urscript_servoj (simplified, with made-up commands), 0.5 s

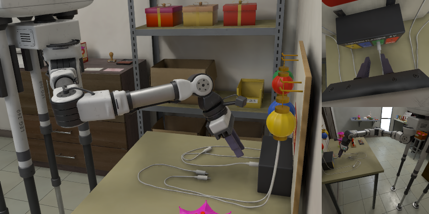R joints 46 85 -85 92 -109 69 -149, 897 34 881, 48 15 -86, 30 -95 0, 30. Torso joints 586. Base. Camera 1208 -815 1341, -53 78 -34, 84 55 -5
servoj([0.8028, 1.4910, -1.4759, 1.6133, -1.9097, 1.2025, -2.6060])
rq_move(185)
set_torso([0.586])
set_base([0.000, 0.000, 0.0000])

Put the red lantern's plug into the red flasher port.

servoj([0.9404, 1.4692, -1.4884, 1.9593, -1.8225, 1.2628, -2.7083])
set_torso([0.587])
set_base([0.000, 0.000, 0.0001])
